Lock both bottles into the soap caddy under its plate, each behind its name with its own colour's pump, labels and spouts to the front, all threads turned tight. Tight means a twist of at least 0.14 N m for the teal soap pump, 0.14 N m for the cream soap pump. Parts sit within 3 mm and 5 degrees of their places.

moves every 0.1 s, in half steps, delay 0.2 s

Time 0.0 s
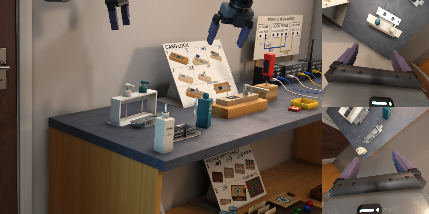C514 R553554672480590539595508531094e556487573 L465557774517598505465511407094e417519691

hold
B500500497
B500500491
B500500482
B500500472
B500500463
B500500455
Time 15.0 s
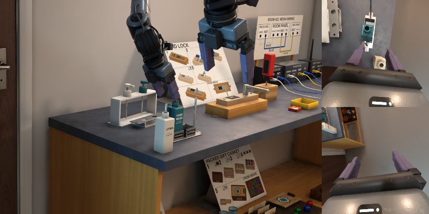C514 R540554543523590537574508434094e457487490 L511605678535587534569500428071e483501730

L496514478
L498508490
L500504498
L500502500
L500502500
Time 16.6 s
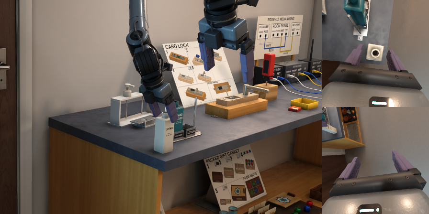C514 R540554543523590537574508434094e457487490 L512620673534588532569500427071e479510720

hold
L500500500
L500500500500500500460
L502500500500500500460
L502500500500500500490
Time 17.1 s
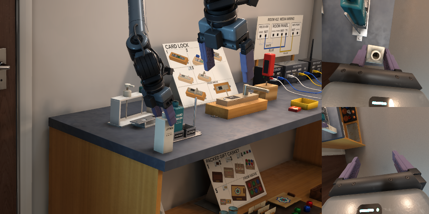C514 R540554543523590537574508434094e456487490 L512621674534589532569500427046e479510719

L500500500500500500490
L500500500500500500490
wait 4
L500476500
L503448503
L521434519
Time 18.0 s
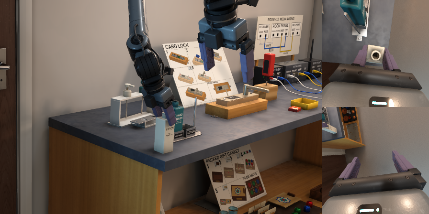C514 R540554543523590537574508434094e456487490 L512619673534589532569500427046e479509720

L540432537
L561450553500498500500
L574474564500496500500
L579490568500496500500
L580494572500496500500
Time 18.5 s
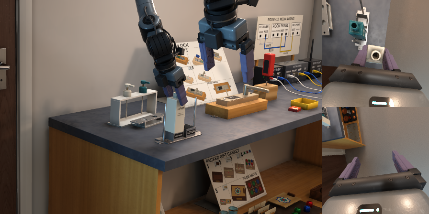C514 R540554543523590537574508434094e456487490 L527605687533589533570500429046e477501732

L578496573500496498500
L569500575
L536504577500498500500
L499508577
L466514569
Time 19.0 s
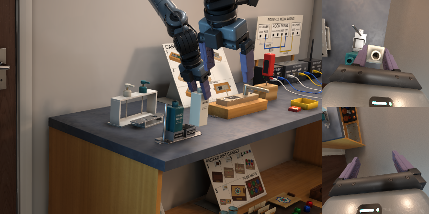C514 R540554543523590537574508434094e456487490 L543605706532589533572500431046e476498736

L453516559
L459516541
L472516526
L486512512
L496508501
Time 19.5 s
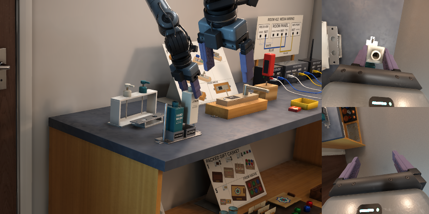C514 R540554543523590537574508434094e456487490 L533609720532588533572500431046e472492742

hold
hold
L500500502
hold
L500500500
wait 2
L498508500500498500500
L498518500
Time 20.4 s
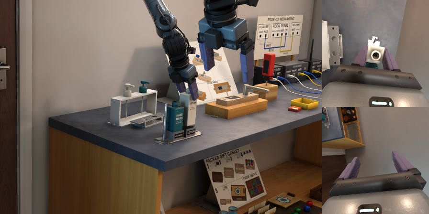C514 R540554543523590537574508434094e456487490 L533610720532589533572500431046e472492741

L498522500
L500522500
L500524498
L500524500
L500520500
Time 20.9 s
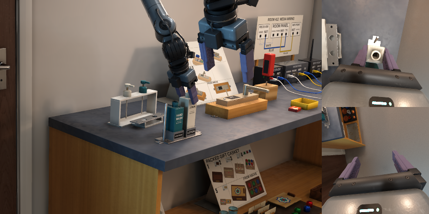C514 R540554543523590537574508434094e456487490 L533615720532589534573500431046e473496738

L500516500
L500512500
L500506500
hold
L500500500
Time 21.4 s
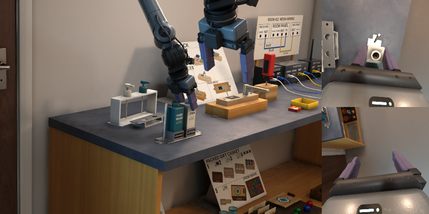C514 R540554543523590537574508434094e456487490 L533620720532589534573500431046e473499736

hold
hold
L500500500500500500517
hold
hold
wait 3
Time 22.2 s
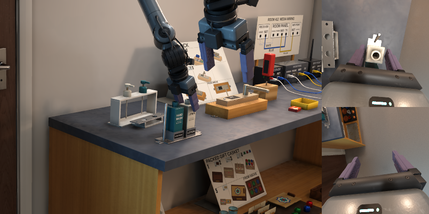C514 R540554543523590537574508434094e456487490 L533620720532589534573500431063e473499736

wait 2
L494474493
L487446489
L480438495502498500500
L469444502506498499500
L447476526510494498500
L427512554516492496496
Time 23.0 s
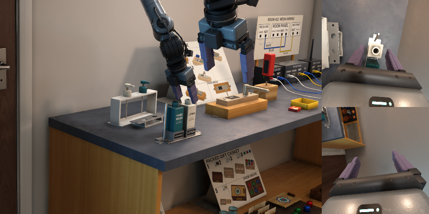C514 R540554543523590537575508434094e456487490 L529609719532588535573500432063e471490743

L420534566517490494500
L423546569517490494500
L425554569519492495500
L431554561517494496500
L449544544512494497500
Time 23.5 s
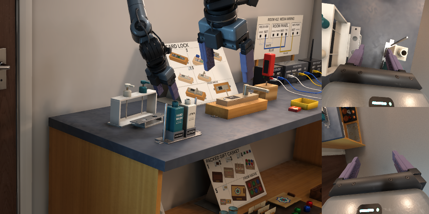C514 R540554543523590537574508434094e457487490 L509615734532580550579506439061e466494741

L470532528508496498500
L486520512
L495510503
L500504502
hold
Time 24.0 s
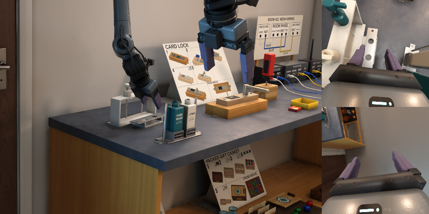C514 R540554543523590537574508434094e457487490 L499625743532575557581510442059e464500736

hold
hold
hold
L499520511
L496540524
L495550530
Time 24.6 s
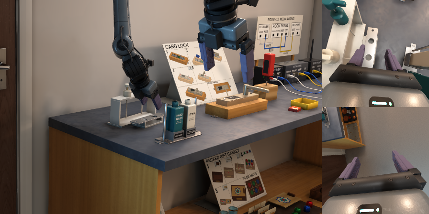C514 R540554543523590537574508434094e456487490 L499626743532575557581510442059e463501734

L497552530
L500542523
L500530515500500500460
L499518511500498500460
L501508504500500500460
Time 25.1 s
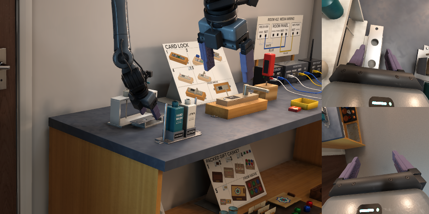C514 R540554543523590537574508434094e457487490 L499638751532575557581509442059e463510723

L502502501
L500502502500500500460
L500502502500500500490
L500502502500500500490
L500502502500500500490
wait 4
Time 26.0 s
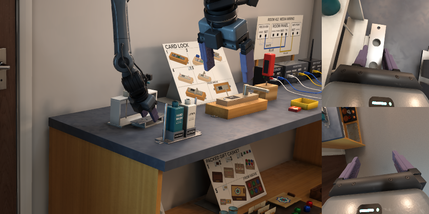C514 R540554543523590537574508434094e456487490 L499640751532575558581509442043e463511722

L506480499
L513456493
L524430488
L533416475
L539412459500504500500
L539418444500508500500
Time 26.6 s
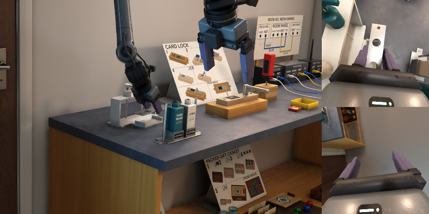C514 R540554543523590537574508434094e456487490 L505624747532575557581509442043e465500735

L537430428502512500500
L539442418502514500500
L543458417500514500500
L547474426500510500500
L553488433500506500500
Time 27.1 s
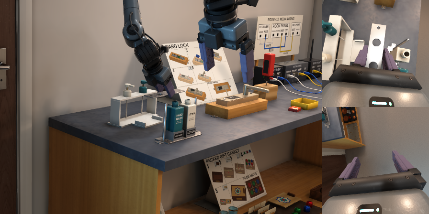C514 R540554543523590537574508434094e456487490 L516608726539575553573510433043e472492741

L554500439
L542510456
L527514475
L512512489
L505508497
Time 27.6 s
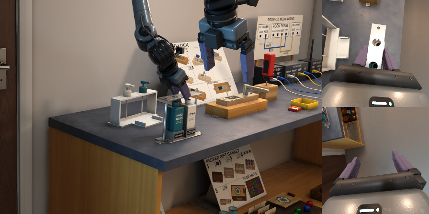C514 R540554543523590537574508434094e457487490 L527609714539575553572510432043e476499734

hold
L500500502
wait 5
L500500498
L497500497500500498500e495506495
L495504497
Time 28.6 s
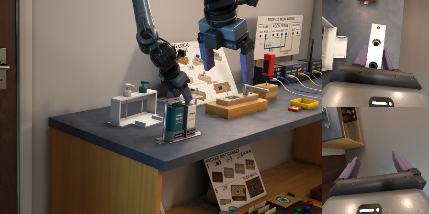C514 R540554543523590537574508434094e456487490 L527610714539575553572510432043e476500733

L496508499
L500508500
L502508500
L500510500
L500510500
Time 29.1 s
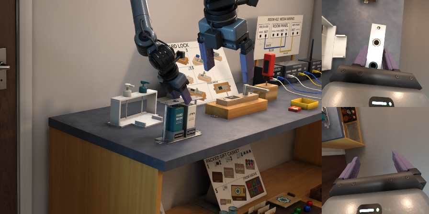C514 R540554543523590537574508434094e456487490 L527612714540575552572509432043e475502732

L500510500
L500508500
L500506500
L500506500
hold
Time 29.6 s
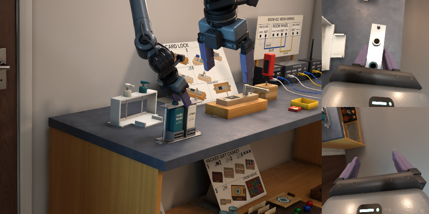C514 R540554543523590537574508434094e456487490 L527615714540575552572509432043e475503730

L500500500
hold
hold
L500500500500500500511
hold
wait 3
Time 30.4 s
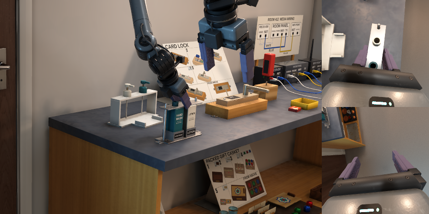C514 R540554543523590537574508434094e456487490 L527616714540575553572509432054e475504729

hold
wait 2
L495478495
L491454490
L486432487
L482416480
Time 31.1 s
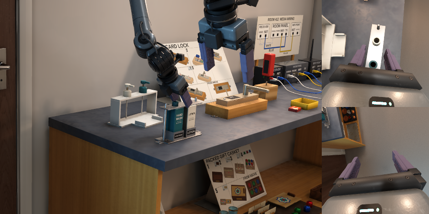C514 R540554543523590537574508434094e456487490 L525609712540575552572509432054e476501732

L482410478
L480416480
L484436487
L490460492
L495480495
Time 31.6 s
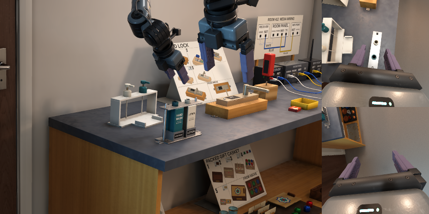C514 R540554543523590537574508434094e456487490 L521589707540575552572509431054e485489740

L500490498
hold
hold
hold
B500500505
B500500518
